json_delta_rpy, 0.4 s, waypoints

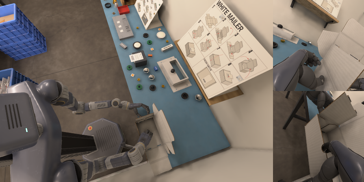R 442 -200 819, 11 -16 -98, 71 71 -3, 96, tips 15 -13 123, 20 98 126, 4 107 125, -13 107 122, -28 104 102. L 516 -47 868, 27 -92 -29, -95 -21 -22, 36, tips 13 -25 123, 21 -73 125, 4 -79 124, -12 -85 122, -28 -87 109. Base. Camera 399 -208 1824, 13 36 -93, 92 -40 -2

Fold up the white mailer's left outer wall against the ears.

{"right": {"position": {"x": -3.2, "y": 1.5, "z": -12.4}, "rotation": {"roll": -1.8, "pitch": 3.0, "yaw": 1.0}, "grip": 0.99, "thumb": {"thumb_x": -0.7, "thumb_y": 1.9, "thumb_z": 0.1}, "index": {"index_x": 5.2, "index_y": -6.0, "index_z": 0.9}, "middle": {"middle_x": 0.0, "middle_y": -0.2, "middle_z": 0.0}, "ring": {"ring_x": -0.1, "ring_y": -0.1, "ring_z": 0.0}, "little": {"little_x": -0.2, "little_y": -0.1, "little_z": 0.1}}, "left": {"position": {"x": 1.6, "y": -3.7, "z": -0.9}, "rotation": {"roll": -0.1, "pitch": -0.2, "yaw": 0.4}, "grip": 0.72, "thumb": {"thumb_x": 3.7, "thumb_y": 26.9, "thumb_z": 0.3}, "index": {"index_x": 0.0, "index_y": -11.3, "index_z": 0.5}, "middle": {"middle_x": 0.0, "middle_y": -4.8, "middle_z": 0.5}, "ring": {"ring_x": 0.0, "ring_y": -0.5, "ring_z": -0.1}, "little": {"little_x": -0.8, "little_y": -1.1, "little_z": 0.2}}, "base": {"forward": 0.0, "left": -0.2, "turn_left": 0.0}}
